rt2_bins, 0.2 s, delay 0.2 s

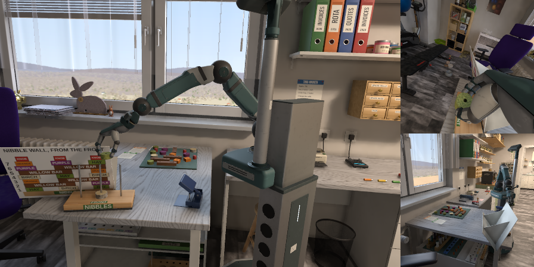R 330 643 1014, -23 30 -92, 79 61 0, 33, tips 15 22 124, 24 69 125, 6 70 125. Base. Camera -657 959 1341, 76 -61 -23, -62 -78 4

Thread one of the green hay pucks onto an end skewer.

0 138 122 130 128 128 124 208 128 128 128 128 128 128 128 128 128 128 128 128
